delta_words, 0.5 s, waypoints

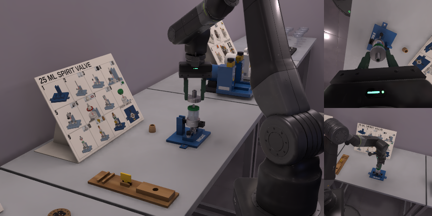R 114 415 1259, 0 100 0, -100 0 0, 46. Base. Camera 578, 0 34 94, 100 0 0

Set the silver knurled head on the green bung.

R left 1 down 5 tipaway 0 close 10 B500500500
